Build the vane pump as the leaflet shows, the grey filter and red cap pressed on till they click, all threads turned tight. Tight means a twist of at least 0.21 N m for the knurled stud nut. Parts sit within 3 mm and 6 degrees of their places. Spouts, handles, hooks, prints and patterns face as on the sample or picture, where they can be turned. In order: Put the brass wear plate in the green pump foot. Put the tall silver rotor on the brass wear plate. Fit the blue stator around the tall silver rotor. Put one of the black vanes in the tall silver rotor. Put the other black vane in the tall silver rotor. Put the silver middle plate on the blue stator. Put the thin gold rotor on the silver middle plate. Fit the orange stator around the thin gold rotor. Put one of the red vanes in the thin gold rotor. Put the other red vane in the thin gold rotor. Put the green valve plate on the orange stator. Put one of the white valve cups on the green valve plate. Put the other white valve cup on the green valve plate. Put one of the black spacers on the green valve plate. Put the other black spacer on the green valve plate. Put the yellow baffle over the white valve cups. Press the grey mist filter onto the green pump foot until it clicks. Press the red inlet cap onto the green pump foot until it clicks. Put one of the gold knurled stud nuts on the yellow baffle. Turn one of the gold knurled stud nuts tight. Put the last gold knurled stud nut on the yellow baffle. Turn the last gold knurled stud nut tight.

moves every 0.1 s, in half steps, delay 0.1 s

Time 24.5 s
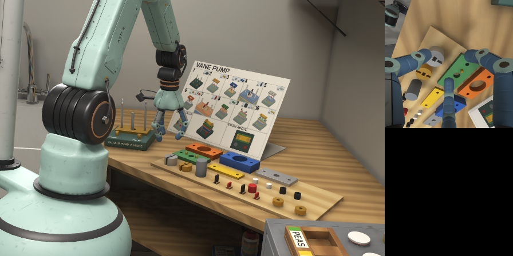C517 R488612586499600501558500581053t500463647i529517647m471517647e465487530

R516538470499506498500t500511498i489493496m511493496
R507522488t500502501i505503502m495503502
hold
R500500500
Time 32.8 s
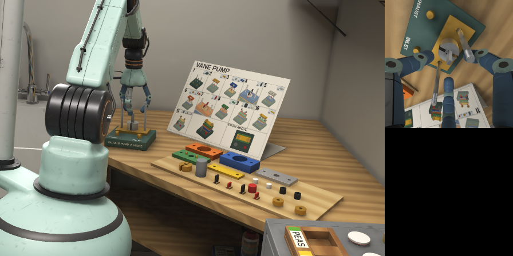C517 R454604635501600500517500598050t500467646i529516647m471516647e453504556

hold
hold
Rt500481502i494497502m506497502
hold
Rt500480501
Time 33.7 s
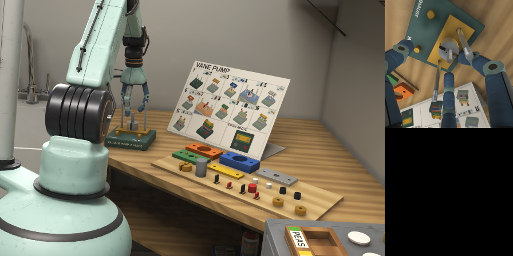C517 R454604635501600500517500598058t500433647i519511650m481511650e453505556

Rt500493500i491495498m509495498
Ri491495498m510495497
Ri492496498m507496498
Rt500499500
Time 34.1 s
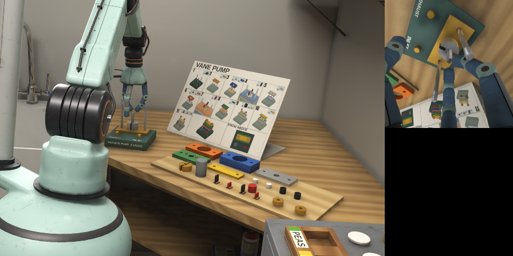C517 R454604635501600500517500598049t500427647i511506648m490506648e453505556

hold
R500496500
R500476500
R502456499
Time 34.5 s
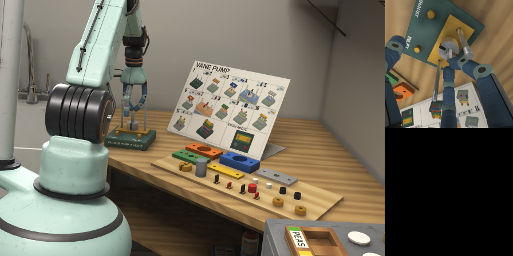C517 R454603635501600500517500598045t500426647i507504647m492504647e453504556

R513440494500502500500
R529436485500504500500
R559448472500508500500
R588468459500514500500
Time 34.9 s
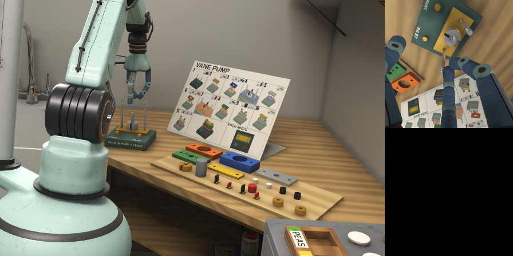C517 R459591633501600500520499598045t500426647i507504647m492504647e454500551

R604488451500516500500
R609502448498516501500
R612514448498516501500
R611520449499516498500
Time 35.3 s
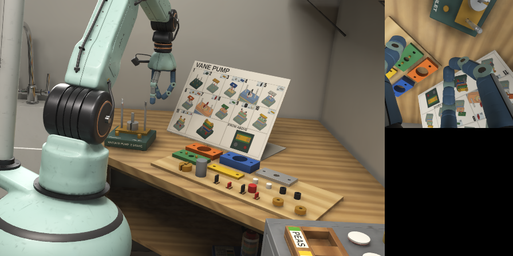C517 R482589622500600500531500595045t500426647i507504647m492504647e462495544

R609524450499516498500
R609528448499516498500
R609532448499516498500
R606534450500516500500
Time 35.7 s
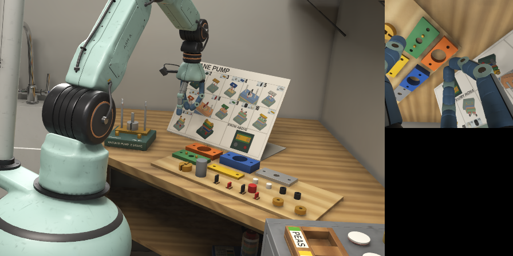C517 R506595612500600500542500591045t500426647i507504647m492504647e471495540

R604538451500516500500
R606542453501516497500
R606546453501514497500
R603550452499514498500
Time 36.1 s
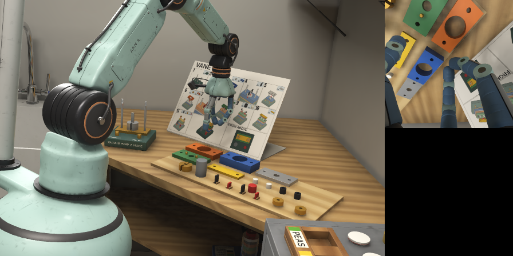C517 R529603601500600500553500585045t500426647i507504647m492504647e482499539

R593554456499514498500
R584558460499512498500
R557550473500508500500
R530540484502506499500
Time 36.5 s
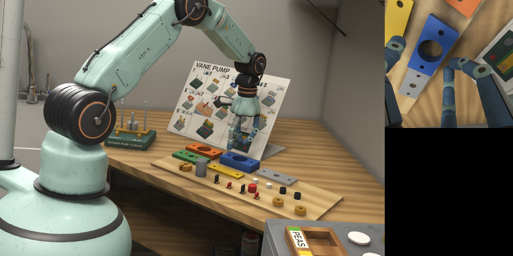C517 R550616592499600500561501579045t500426647i507504647m492504647e496510539

R513522494
R502506499
hold
hold
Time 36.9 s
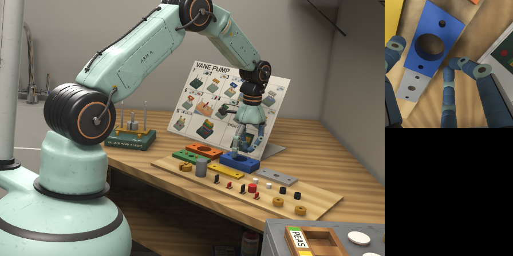C517 R551619591500600500562500578045t500426647i507504647m492504647e498512539

R500512500
R500524500
R498530501
R498528501
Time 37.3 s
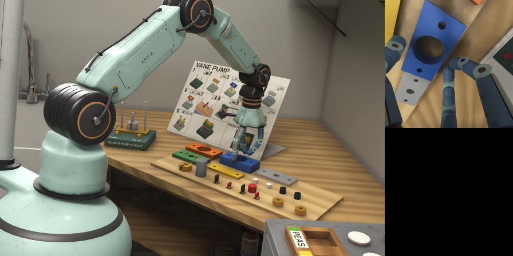C517 R551622591500600500562500578045t500426647i507504647m492504647e498513540

R499526498
R499522498
R500512500
hold
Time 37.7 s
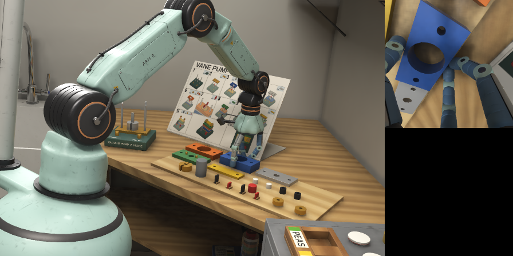C517 R551628591500600500562500578045t500426647i507504647m492504647e499515541

hold
R500500500t500512500i496498500m504498500
Rt500515500
Rt500510500i498499499m502499499
Rt500515500i488493491m512493491
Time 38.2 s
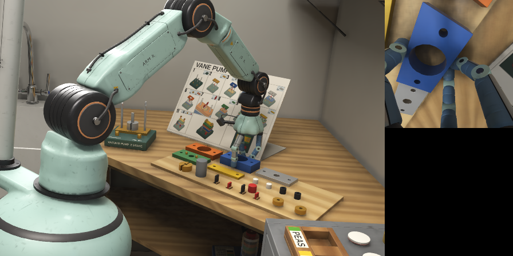C517 R551628591500600501562499578039t500434646i507505648m493505648e499515541

Rt500526499i475484478m525484478
Rt500539496i466479466m534479466
R500494500i469480468m532480468
R500476500i471480470
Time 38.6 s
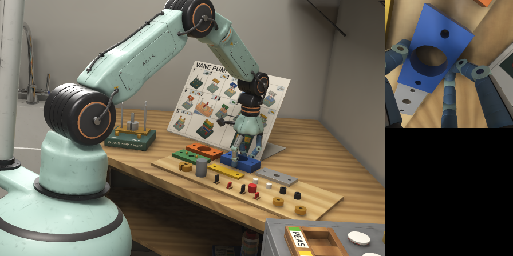C517 R551628591500600501562499578033t500437646i502504645m496504646e499515541

R498452501t500537496
R487432506498498501500
R471418515498496501500
R444420531498492501500
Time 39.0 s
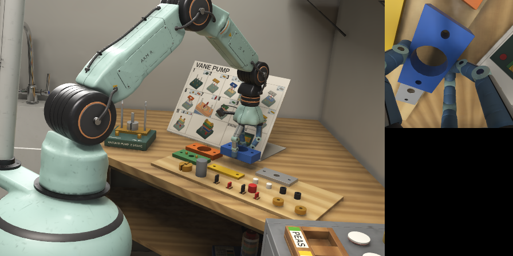C517 R549618592500600501561499579033t500437646i502505645m496505646e497511540

R421430544498488501500
R407442551498486501500
R400448556498484501500
R397454555498484501500
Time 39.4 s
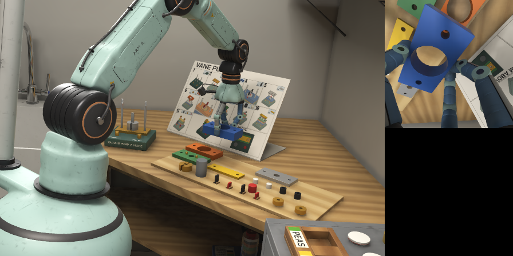C517 R532604602501600501554499584033t500437646i502505645m496505646e486502539

R400458556498486501500
R398460557498484501500
R396464556498484504500
R397466558499484503500
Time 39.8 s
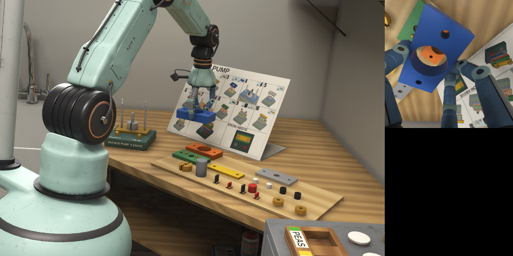C517 R509596614501600500543499590033t500437646i502505645m496505646e475498542

R398468557498484501500
R398470557498484501500
R394472557499484503500
R396476556499484503500
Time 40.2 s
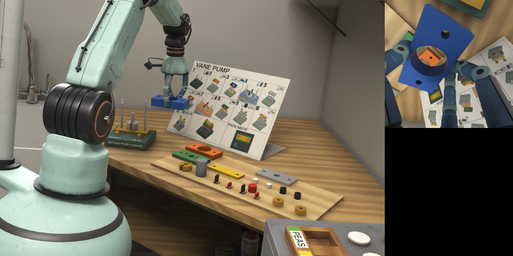C517 R487590626501600500532500595033t500437646i502505645m496505646e466498546

R397480555498484501500
R400484556498484501500
R408492550498486501500
R431502537499490503500
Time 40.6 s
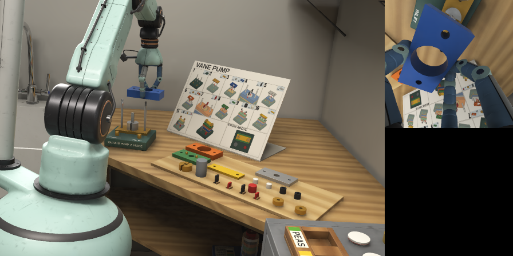C517 R464588638501600499521500598033t500437646i502505645m496505646e457502553

R457508522499494503500
R482504510
R497498502
hold
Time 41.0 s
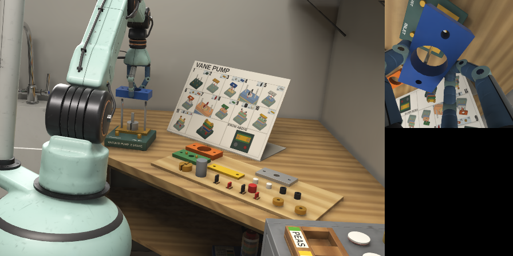C517 R456590643500600500517500599033t500437646i502505645m496505646e453507558

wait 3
R501494497
hold
R501494497497500499500
hold
hold
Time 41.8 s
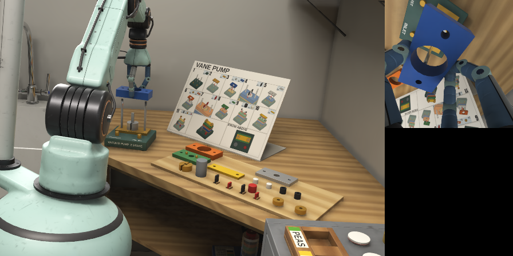C517 R456589642500600499517501599033t500437646i502505645m496505646e453507558

R498504497497498499500
R498514497498498497500
R499516498
R499508498
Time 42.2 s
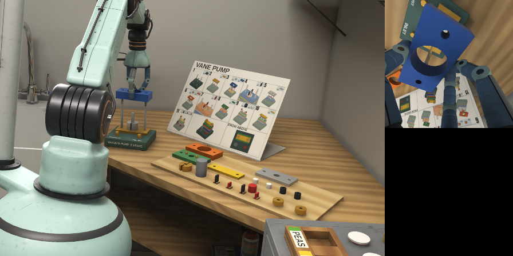C517 R456592642502600499516501599033t500437646i502505645m496505646e452508558

R501502497
hold
hold
hold
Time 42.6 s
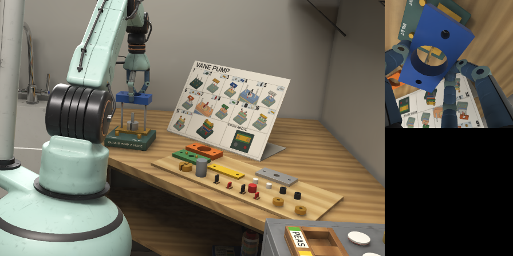C517 R456594642502600499516501599033t500437646i502505645m496505646e453508559

R499516498
R499540498
R502560499
R502566499
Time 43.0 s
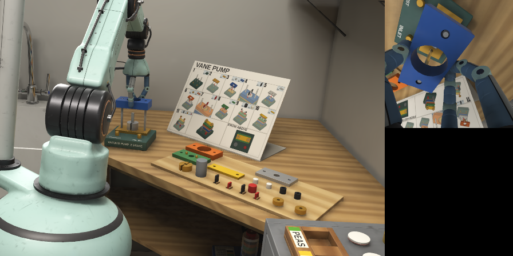C517 R456600642502600499516501599033t500437646i502505645m496505646e453509560

R501568497
R499562498
R499550498
R501534497
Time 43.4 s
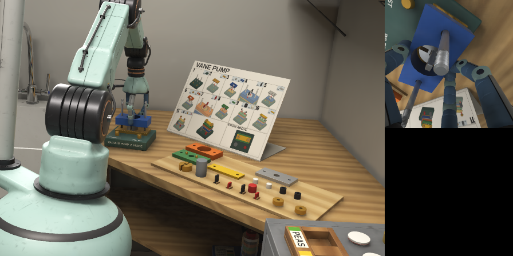C517 R456617642502600499516501599033t500437646i502505645m496505646e453516564

R501514497
hold
hold
R500500500500500500500t500528498i477484479m525483478
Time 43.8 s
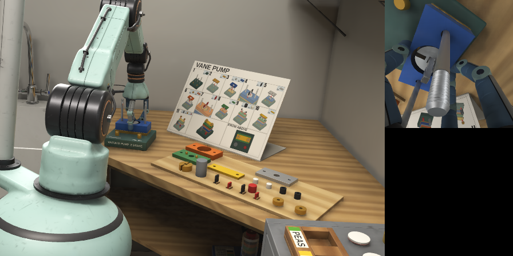C517 R456619642502600499516501599033t500437646i502505645m496505646e453517565

R501500502t500509500i491494494m509494494
Rt500499500i501500500m499500500
R500496500t500497500i503501500m498501500
R500484500t500496500i504502500m496502500
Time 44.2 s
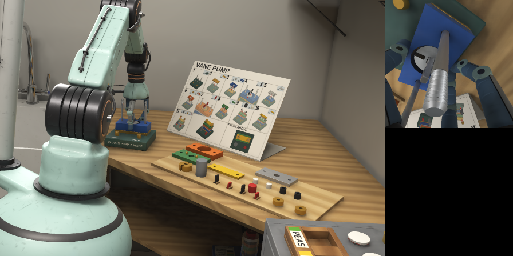C517 R456619642502600499516501599037t500435646i503506646m494506647e453517565

R500474500t500487500i525512501m477512500
R500470500t500483500i545523501m457523499
R500472500t500489501i552527501m450527500
R500484500t500495500i538520499
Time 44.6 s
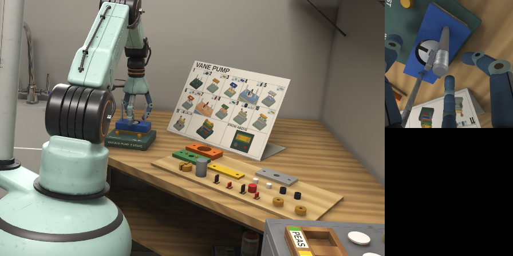C517 R456614642502600499516501599090t500420646i533521648m466521648e453515564

Rm480511498
hold
Rm497501499
Rt500500501
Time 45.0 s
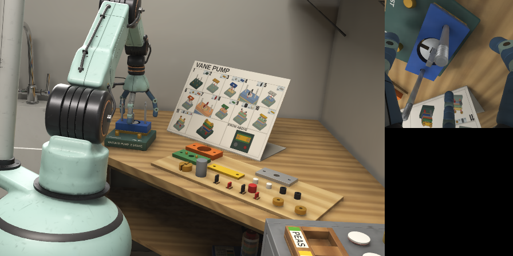C517 R456613642502600499516501599134t500418646i561536647m438536647e453514563

Rt500504501
Rt500507500
R498500501t500509500
Rt500507499
hold
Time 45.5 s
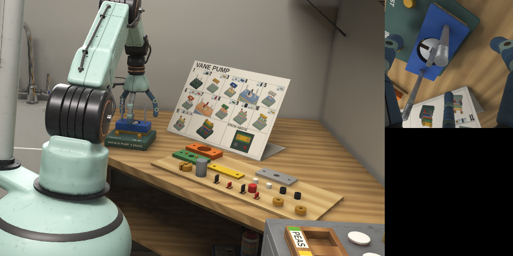C517 R456613642502600499516501599130t500424647i562536647m438536647e453514563

Rt500501500
hold
Rt500515502i487492502m513492502
Rt500528504i481489503m519489503
Rt500528502i485491503m515491503
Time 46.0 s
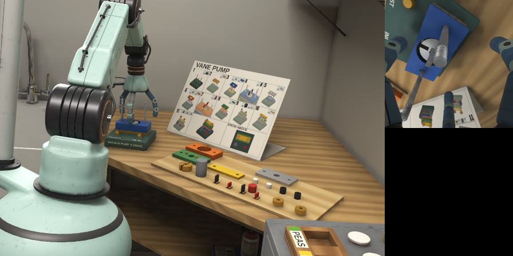C517 R456613642502600499516501599122t500431647i560535647m440535647e453514563

Rt500527499i488493502m513493502
Rt500523497i488493502m512493502
Rt500519496i488493501m512493501
Rt500527492i488493501m512493501
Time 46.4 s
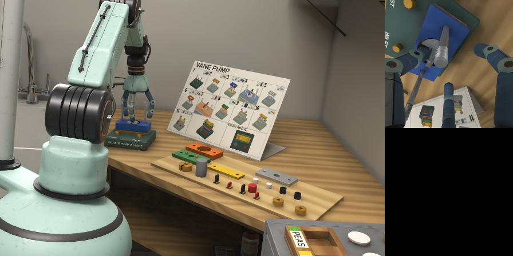C517 R456613642502600498516501599072t500462649i541524650m459524650e453514563

Rt500529490i487492500m513493500
Rt500529489i487492499m513493499
Rt500528488i487492498m513493498
Rt500528488i487492498m513492498
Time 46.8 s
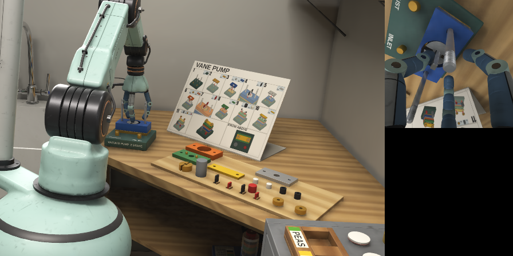C517 R455613640502600498516502599045t500469648i526515651m473515651e453514563

Rt500528488i487493497m512493498
Rt500528488i488493497m512493497
R504486517
R506464515
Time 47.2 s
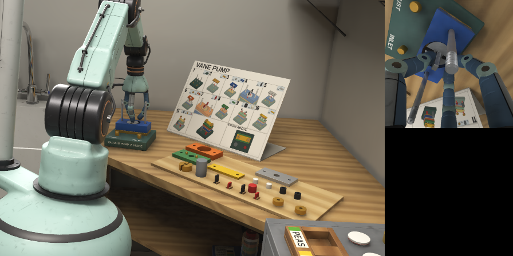C517 R455613640502600497516502599021t500471648i511506648m488507649e453514563

R514446503504494499500
R529436478503488501500
R548442450503480501500t500527487
R562466420500474500500t500495503
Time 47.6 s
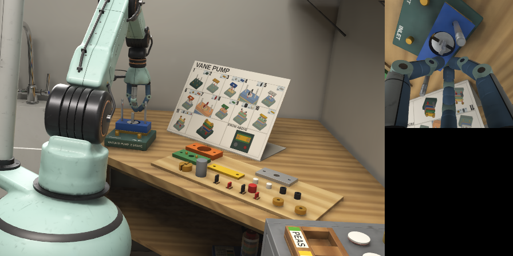C517 R458603638502600499512501599001t500492640i507504647m492505647e454508558

R569480402498470501500t500483508
R577492392497470499500t500473511m496484499
R575500396499470498500t500484506m500491498
R572506400497468499500t500494502
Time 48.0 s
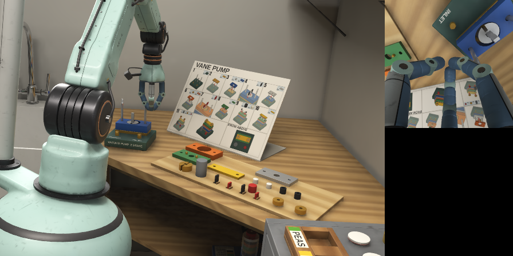C517 R473598619501600500490500600009t500480645i507504647m492505647e460494544

R569510402497468499500t500502499
R572514400497468499500
R572516400497470499500
R571520401497470499500
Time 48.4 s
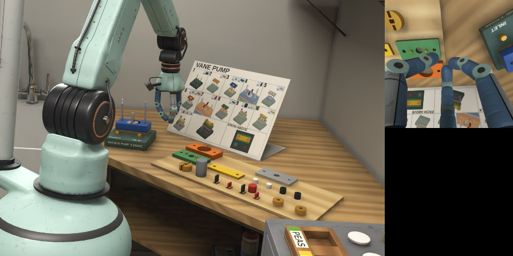C517 R491601595501600500464500593011t500475647i507504647m492501646e466486528

R569522402499468498500
R572524403500468500500
R570528404498470501500
R570530404497470499500
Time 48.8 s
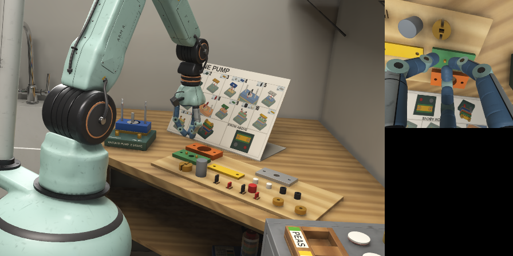C517 R505605576500600501446499584011t500475647i507504647m492501646e469484522

R567534406499470498500
R563536411499472498500
R553536428499478498500
R535532455499484498500
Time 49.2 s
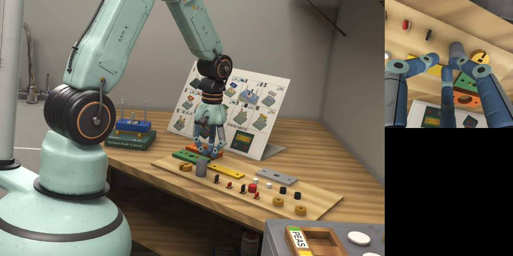C517 R520613556499600501429499570011t500475647i507504647m492501646e476485518

R519524475
R508512490
R502502499497498499500
hold
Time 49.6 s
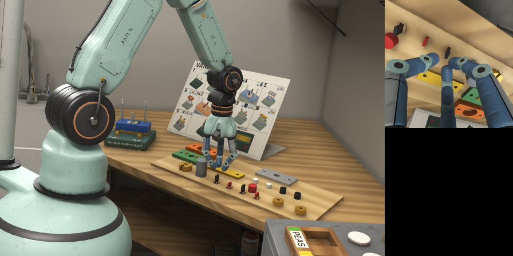C517 R525618550500600501424499565011t500475647i507504647m492501646e481487518

R498500501500500500500
hold
hold
R499512503
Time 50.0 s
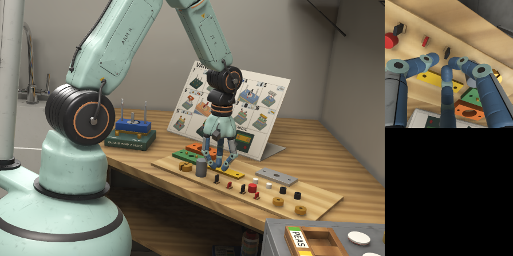C517 R525618550500600500424500564011t500475647i507504647m492501646e481487518

R496524505500498500500
R496528505
R498528501
R500526500
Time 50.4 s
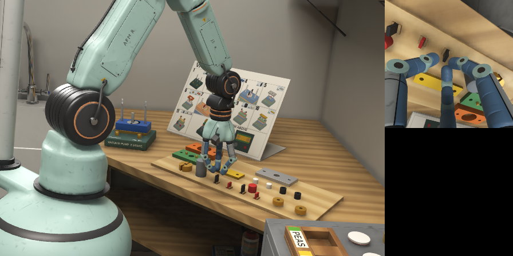C517 R524622550500600500423500564011t500475647i507504647m492501646e484490521

R500522500
hold
hold
R500500500
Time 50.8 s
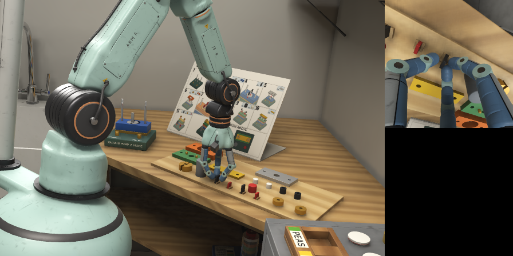C517 R524626550500600500423500564011t500475647i507504647m492501646e485491522

hold
Rt500505500i496498499m504501500
hold
Rt500505500
Rt500505500i497499499
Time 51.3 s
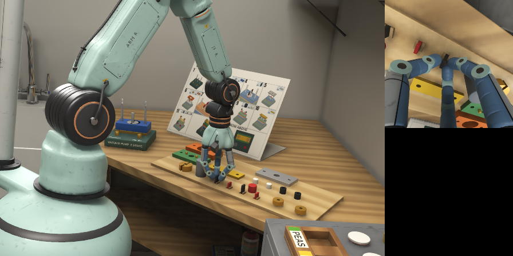C517 R524626550500600500423500564006t500480647i506503647m493501647e485491522

Rt500505500
Rt500505500
Rt500502499i494497497m505499498
Rt500507496i487493492m512495493
